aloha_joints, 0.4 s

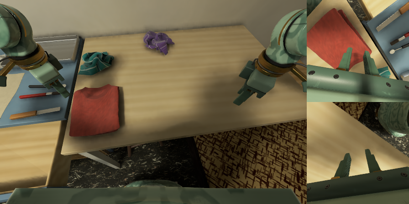R joints 97 66 -84 126 127 -113 43, 415 -278 911, -1 0 -100, -81 58 1, 36. L joints 104 66 -92 120 126 -109 49, 438 301 910, -1 0 -100, 65 76 0, 29. Torso joints 240. Base. Head 0 58. Camera 177 0 1259, 53 0 -85, 0 -100 0
[1.813, 1.159, -1.602, 2.101, 2.199, -1.909, 0.852, 0.26, 1.695, 1.152, -1.462, 2.208, 2.213, -1.973, 0.753, 0.33, 0.240, 0.000, 0.000, 0.000, 0.001, 1.014]

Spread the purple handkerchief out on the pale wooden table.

[1.813, 1.159, -1.602, 2.101, 2.199, -1.909, 0.853, 0.26, 1.694, 1.153, -1.462, 2.208, 2.213, -1.972, 0.752, 0.33, 0.240, 0.045, -0.026, -0.059, 0.001, 1.013]
